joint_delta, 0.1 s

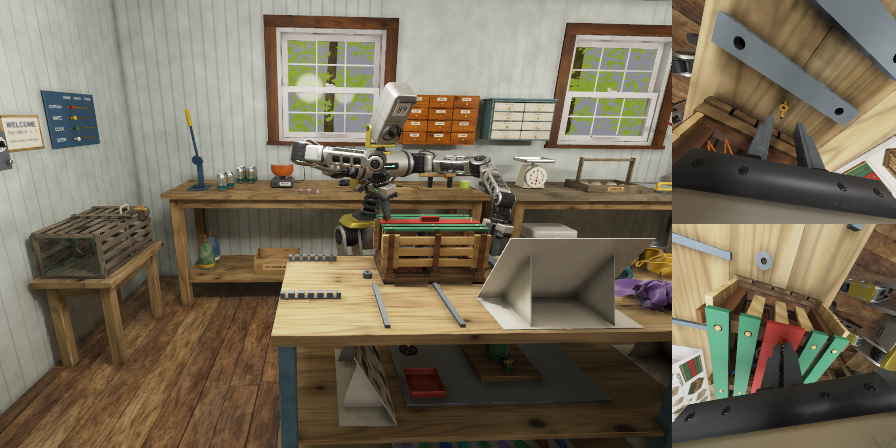R joints 116 52 -111 106 -63 76 130, 419 -182 1053, -4 26 -96, -99 -15 0, 3. L joints 94 30 -117 61 -64 66 113, 566 212 900, -1 -18 -98, 100 -1 0, 30. Torso joints 433. Base. Camera 1565 -887 1403, -88 38 -28, 40 92 1

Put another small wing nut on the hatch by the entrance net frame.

R499499500500499499498497 L493499499497497493498500 B500500500
